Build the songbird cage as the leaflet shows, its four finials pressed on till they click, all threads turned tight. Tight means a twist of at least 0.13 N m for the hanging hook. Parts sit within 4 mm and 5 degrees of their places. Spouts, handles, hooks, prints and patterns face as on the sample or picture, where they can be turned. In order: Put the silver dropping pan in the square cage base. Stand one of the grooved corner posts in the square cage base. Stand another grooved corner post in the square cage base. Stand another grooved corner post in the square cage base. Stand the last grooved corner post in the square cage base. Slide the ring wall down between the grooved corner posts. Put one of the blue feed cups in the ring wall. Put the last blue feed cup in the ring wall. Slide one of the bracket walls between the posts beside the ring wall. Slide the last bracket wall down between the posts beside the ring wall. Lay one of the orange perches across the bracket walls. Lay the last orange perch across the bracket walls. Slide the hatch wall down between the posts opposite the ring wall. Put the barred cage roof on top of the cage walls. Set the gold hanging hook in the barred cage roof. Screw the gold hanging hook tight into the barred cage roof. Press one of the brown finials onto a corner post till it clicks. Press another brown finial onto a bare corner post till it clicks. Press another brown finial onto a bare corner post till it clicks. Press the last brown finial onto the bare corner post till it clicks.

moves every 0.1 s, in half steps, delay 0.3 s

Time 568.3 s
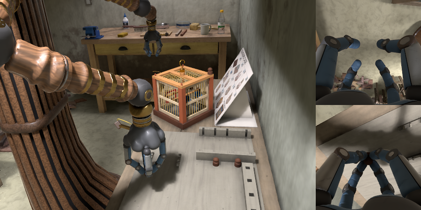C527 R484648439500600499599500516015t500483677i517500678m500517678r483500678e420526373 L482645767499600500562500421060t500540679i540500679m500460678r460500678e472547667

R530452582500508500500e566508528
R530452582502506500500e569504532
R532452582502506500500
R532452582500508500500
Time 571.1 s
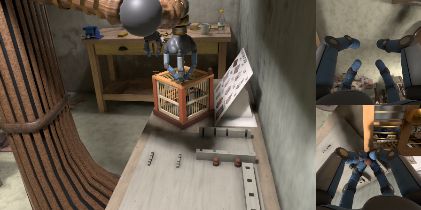C527 R519606527500600499599500490015t500483677i517500678m500517678r483500678e487526427 L482645767499600500562500421060t500540679i540500679m500460678r460500678e473547666

R498510498
R497510496
R497510496
R498510498
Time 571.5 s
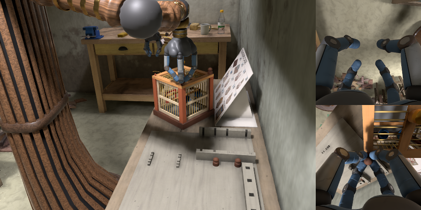C527 R519609527500600499599500490015t500483677i517500678m500517678r483500678e487528428 L482645767499600500562500421060t500540679i540500679m500460678r460500678e473547666

R498510498
R498512498
R498516498
R498498498
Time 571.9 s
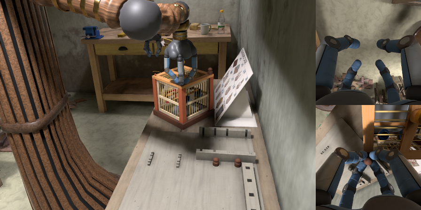C527 R519610527501600500599499490015t500483677i517500678m499517678r483500678e486529428 L482645767499600500562500421060t500540679i540500679m500460678r460500678e473547666

R497498496
hold
hold
hold
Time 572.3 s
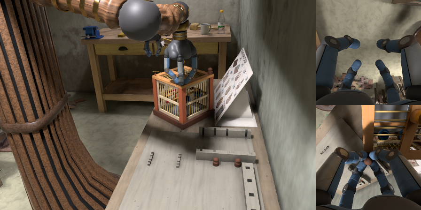C527 R519610527500600500599500490015t500483677i517500678m500517678r483500678e486530428 L482645767499600500562500421060t500540679i540500679m500460678r460500678e473548666

hold
Rt500518489i472500482m500473482r528500482
Rt500503499i495500498m500495498r505500498
Rt500499500i501500500m500501500r499500500
Rt500499500i501500500m500501500r499500500
Rt500499499i501500499m500501499r499500499
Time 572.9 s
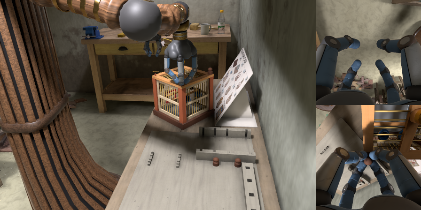C527 R519610527500600500599500490016t500482678i518500679m500518678r482500678e486529428 L482645767499600500562500421060t500540679i540500679m500460678r460500678e473547666

Rt500498499i502500499m500502499r498500499
Rt500494500i506500500m500506500r494500500
Rt500493500i507500500m500507500r493500500
Rt500496501m500505501r495500501
